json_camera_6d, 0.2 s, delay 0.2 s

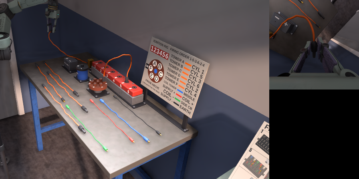R -599 -433 2002, -18 88 44, -95 -26 14, 18. Base. Camera 909, 7 -87 -50
{"arm": {"position": [-0.599, -0.433, 2.002], "rotation": [-0.242, 0.390, -0.889, -0.954, -0.263, 0.144], "gripper": 0.018}, "base": [0.000, 0.000, 0.000]}

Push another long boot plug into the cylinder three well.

{"arm": {"position": [-0.569, -0.423, 1.977], "rotation": [-0.683, 0.216, -0.697, -0.690, -0.502, 0.521], "gripper": 0.000}, "base": [0.000, 0.000, 0.000]}
